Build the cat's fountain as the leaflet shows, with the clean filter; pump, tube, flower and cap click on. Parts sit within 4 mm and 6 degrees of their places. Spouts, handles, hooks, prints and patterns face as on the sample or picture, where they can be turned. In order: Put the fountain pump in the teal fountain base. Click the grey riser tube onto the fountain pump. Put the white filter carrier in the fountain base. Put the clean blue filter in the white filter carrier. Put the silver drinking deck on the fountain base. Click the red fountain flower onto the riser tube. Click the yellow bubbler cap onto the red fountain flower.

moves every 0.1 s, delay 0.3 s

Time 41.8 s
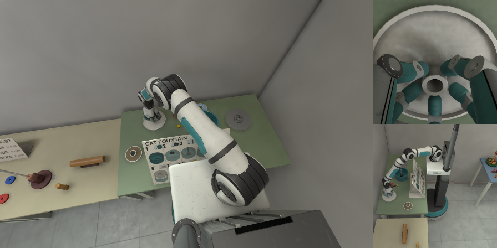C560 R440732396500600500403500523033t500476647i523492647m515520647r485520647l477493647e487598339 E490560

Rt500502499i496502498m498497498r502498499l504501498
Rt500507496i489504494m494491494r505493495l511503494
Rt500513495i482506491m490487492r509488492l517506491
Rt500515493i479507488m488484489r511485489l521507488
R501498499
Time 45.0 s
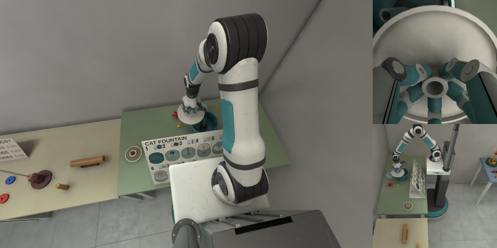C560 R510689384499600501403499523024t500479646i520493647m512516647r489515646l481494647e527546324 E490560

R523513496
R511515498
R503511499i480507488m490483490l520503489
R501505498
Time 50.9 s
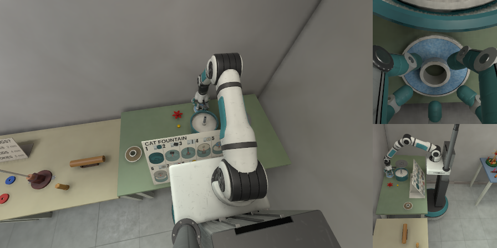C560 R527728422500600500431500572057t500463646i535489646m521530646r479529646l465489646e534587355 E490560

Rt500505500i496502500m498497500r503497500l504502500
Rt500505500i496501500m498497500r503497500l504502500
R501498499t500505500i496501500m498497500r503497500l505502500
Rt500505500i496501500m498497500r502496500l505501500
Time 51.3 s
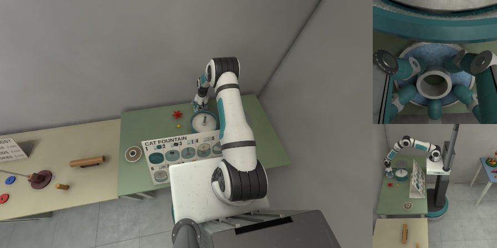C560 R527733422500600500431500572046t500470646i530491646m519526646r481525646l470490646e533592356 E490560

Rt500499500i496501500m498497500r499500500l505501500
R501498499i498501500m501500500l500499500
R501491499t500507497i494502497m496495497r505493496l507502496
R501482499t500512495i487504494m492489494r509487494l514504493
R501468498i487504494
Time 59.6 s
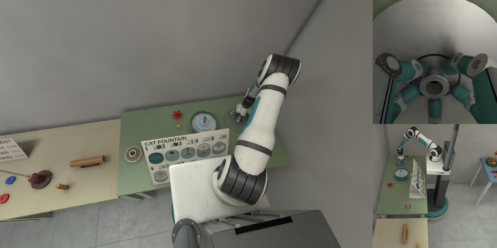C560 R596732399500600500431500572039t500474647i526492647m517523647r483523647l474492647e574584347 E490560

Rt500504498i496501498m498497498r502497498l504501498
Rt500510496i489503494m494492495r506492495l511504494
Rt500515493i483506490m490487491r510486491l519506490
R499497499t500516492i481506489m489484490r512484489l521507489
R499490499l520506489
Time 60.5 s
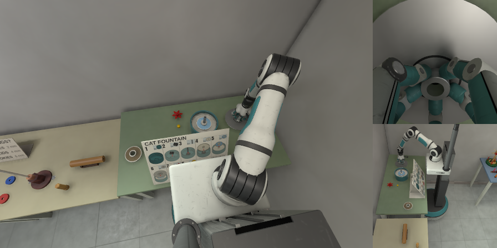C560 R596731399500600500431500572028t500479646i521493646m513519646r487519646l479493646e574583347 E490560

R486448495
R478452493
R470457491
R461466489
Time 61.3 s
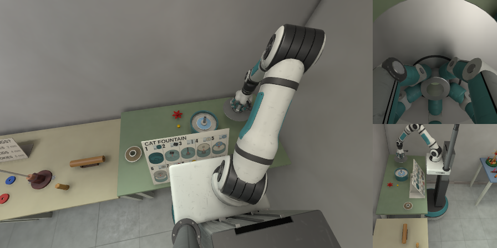C560 R582694395500600501431500572028t500479646i521493646m513519646r487519646l479493646e561554332 E490560

R449497485
R449498485
R451498485
R456500486
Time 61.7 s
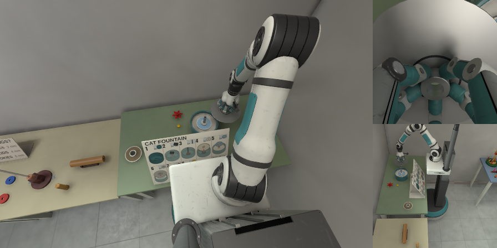C560 R560690389500600501431500572028t500479646i521493646m513519646r487519646l479493646e550547327 E490560

R462502488i482507490
R474505492
R485507495
R494505498
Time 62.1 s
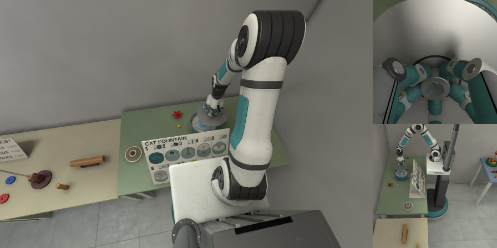C560 R539690383501600500431500572028t500479646i521493646m513519646r487519646l479493646e540544324 E490560

hold
hold
hold
hold
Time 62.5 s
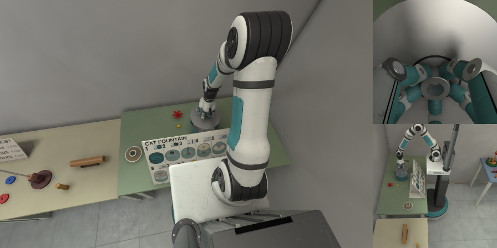C560 R530693380500600500431500572028t500479646i521494646m513519646r487519646l479493646e536545325 E490560

hold
R502499499m490483490r510483490l518507490
hold
hold
hold
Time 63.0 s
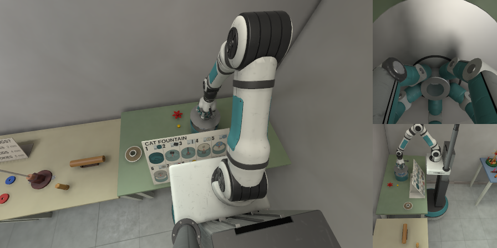C560 R530693380500600500431500572028t500479646i521494646m513519646r487519646l479493646e536545325 E490560

R502503499
R502508499
R502512499
R501513499
R501515499
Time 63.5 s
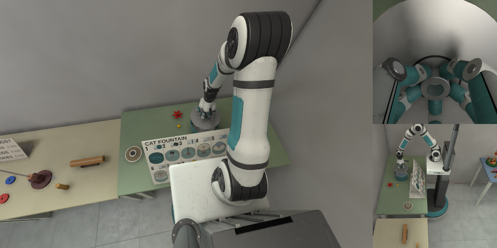C560 R531694380500600500431500572028t500479646i521494646m513519646r487519646l479493646e536545325 E490560

R501518499
R501521499
R501521499
R500517499
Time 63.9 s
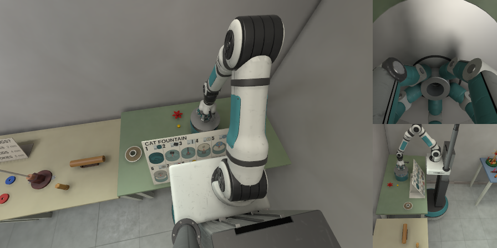C560 R531700380500600500431500572028t500479646i521494646m513519646r487519646l479493646e536549330 E490560

R500511499
R501504499
hold
hold
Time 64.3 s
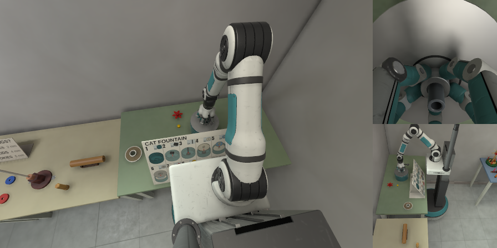C560 R531710380500600500431500572028t500479646i521494646m513519646r487519646l479493646e535555336 E490560

hold
Rt500507496i491504495m495491495r505491495l510504495
Rt500501500i499500500m500499500r500499500l501500500
R501498499t500499500i501500500m500501500r500501500l499500500
hold
Rt500499499i500500499m500500499r500500499l500500499
R500498499i501500499m501500499r499500499l499500499
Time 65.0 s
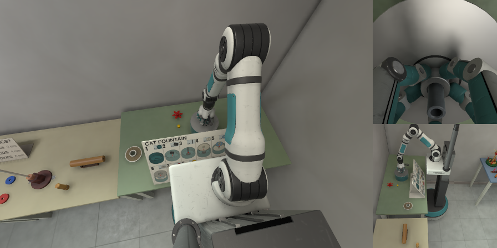C560 R531711380500600500431500572030t500479647i521493647m514519646r486520646l478493647e535556337 E490560

R500491499t500495500i504498500m503503500r497503500l496498500
R500481500t500493500i507498500m505506500r495506500l493497500
R497466502i505498500m503505500r496505500l494498500
R491457505i503499500m501502500r498502500l497499500
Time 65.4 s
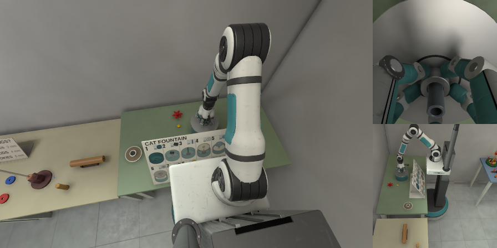C560 R531710380500600500431500572033t500477646i523493646m515521646r485521646l476493646e535556336 E490560

R478465512r500499500
R465481520
R459501524
R459517524
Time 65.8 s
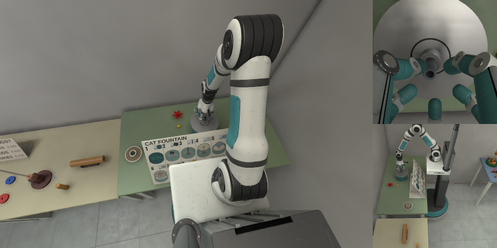C560 R527695382500600501431499572046t500470646i528491646m518525646r481526646l471490646e535548328 E490560

R460526523
R461528522
R462529521
R463529521
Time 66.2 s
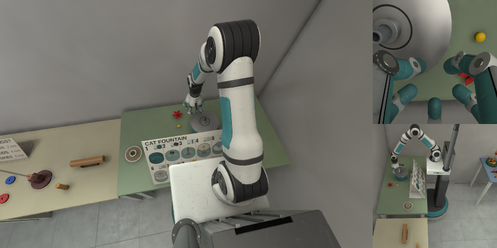C560 R510698393500600500431500572045t500470646i529491646m518525646r482525646l471490646e527552332 E490560

R465530520
R468529518
R478524513
R489517507
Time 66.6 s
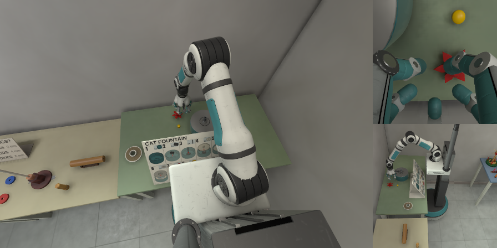C560 R492711402500600500431501572045t500470646i529491646m518525646r482525646l471490646e516567341 E490560

R497508502
hold
R501499499
hold
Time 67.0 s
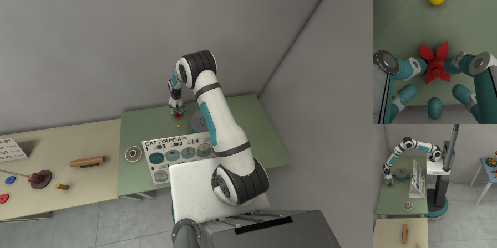C560 R484721407500600500431500572045t500470646i529491646m518525646r482525646l471490646e510580346 E490560

R501500499t500501500i499500500m500499500l501501500
R501503499t500504500i496501500m498497500r502497500l504502500
R501508499t500504500
R501514500t500504500i496501500m498497500r503497500l505501500
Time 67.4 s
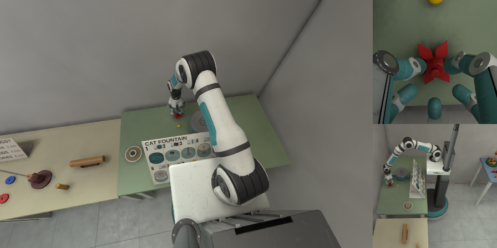C560 R483721407500600500431500572044t500470646i529491646m518525646r482525646l471490646e510581346 E490560

R500519500t500504500i496501500m498497500r503497500l505501500
R500517499t500504500i496501500m498497500r503497500l505501500
R501510499t500504500i496501500m498497500r502497500l505502500
R501504499t500504500i496501500m498496500r502496500l505502500
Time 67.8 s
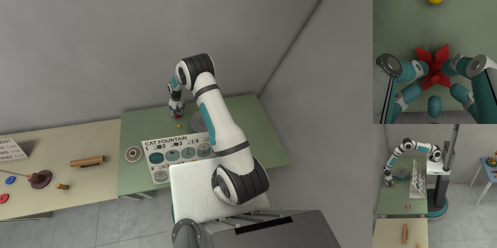C560 R483726407500600500431500572037t500475646i525492646m516522646r484522646l475492647e509584347 E490560

Rt500504500i496502500m498496500r502496500l505502500
R501499499t500504500i495502500m497496500r503496500l505502500
Rt500505500i499500500m497496500r503496500l501500500
R501498499t500503498i495501497m497497498r503497498l505501497
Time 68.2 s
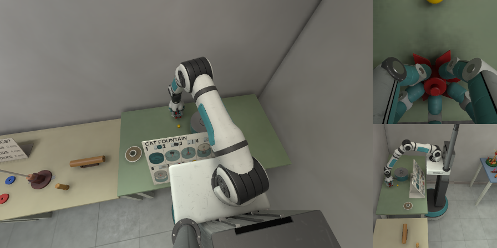C560 R483731407500600500431500572027t500480646i520493647m514518646r487518646l481494647e509588349 E490560

R501492499t500507496i488504494m493491494r507491494l512503493
R501483499t500512493i482506490m489486490r510486490l519505489
R503468499500502500500t500512493i482506490m489486490r510486490l518506489
R506456497500503500500
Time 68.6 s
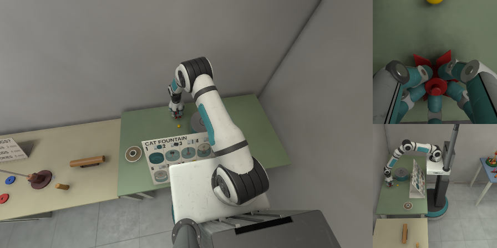C560 R483730407500600500431500572023t500482647i519494647m512517647r488516647l482495647e509588349 E490560

R512452493500504500500
R518453489500505500500l517505490
R525457486500505500500
R531463483500506500500
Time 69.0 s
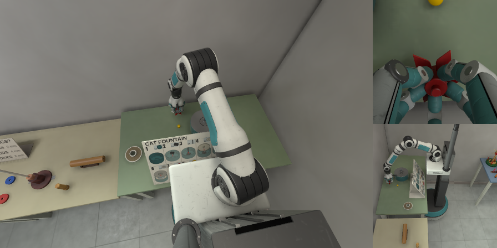C560 R485716406500600501433500574021t500483646i518494646m512516646r489516646l483495646e511578345 E490560

R536470479499506500500
R540476477499505500500
R542481476500505500500
R543484475500506500500
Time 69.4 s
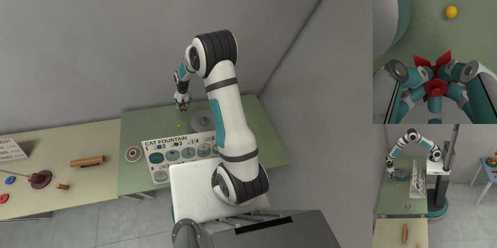C560 R496698400500600501440499580021t500483646i518494646m512516646r489516646l483495646e518561337 E490560

R543486474499506500500
R543489475499506499500
R538495478500506499500
R531501482500505500500
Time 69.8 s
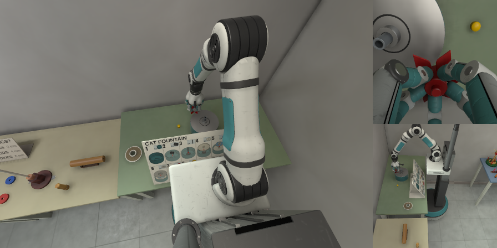C560 R514690390499600501446499584021t500483646i518494646m512516646r489515646l483495646e528549328 E490560

R520508488499504500500
R510511494500503499500
R503508498
R501502499
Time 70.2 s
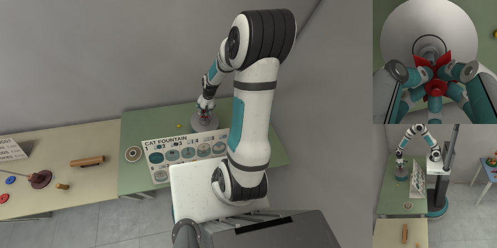C560 R529689381499600501454499589021t500483646i518494646m512516646r489515646l483495646e536543323 E490560

hold
hold
R501502499
R500506500500501500500
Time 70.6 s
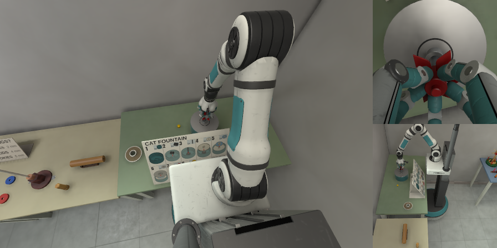C560 R531692380500600501455499589021t500483646i518494646m512516646r489515646l483495646e537544324 E490560

R500508500m490486490r509486490
R501509500500501500500
R502510499
R501512498
